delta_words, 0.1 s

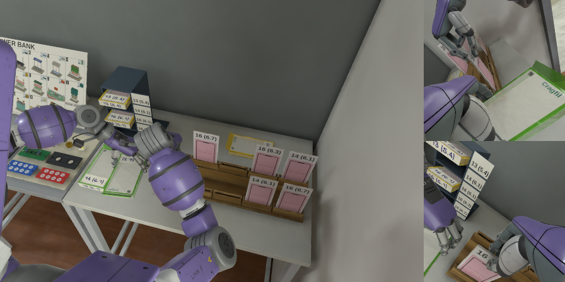R -106 705 586, 0 100 0, 24 0 97, 0, tips 15 38 124, 23 53 125, 6 54 125, -10 42 56. L -239 789 618, 3 100 -5, -99 4 12, 90, tips 16 7 124, 21 -98 126, 4 -98 125, -13 -97 121. Base. Camera 857, 3 72 69, 100 -5 0

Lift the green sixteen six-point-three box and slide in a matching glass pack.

R up 3 tipaway 0 close 1t501510497i499495498m500496498r500500500 L left 14 up 30 near 36 tipnear 5 ccw 14 tipright 1 close 15t499458501i500523502m500513500r500509501 B500500500
